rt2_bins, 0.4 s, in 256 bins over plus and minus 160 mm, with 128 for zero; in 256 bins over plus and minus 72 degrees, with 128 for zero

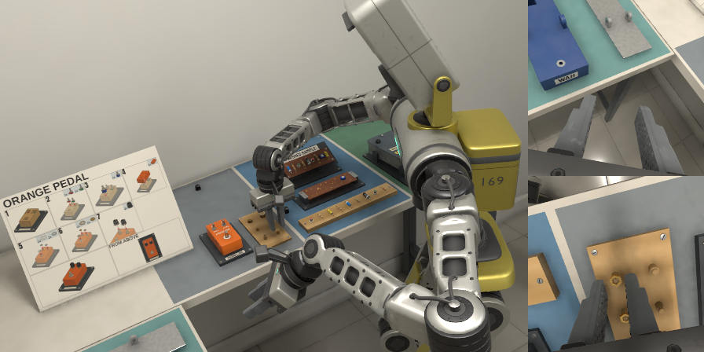R 421 -138 42, 0 0 -100, 86 50 0, 19. L 438 277 162, 73 -10 -68, -14 -99 0, 39. Base. Camera 255 1098 982, 12 -84 -53, -99 -6 -14

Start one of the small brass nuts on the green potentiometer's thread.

0 128 128 120 128 128 128 211 128 128 128 128 128 128 164 128 128 128
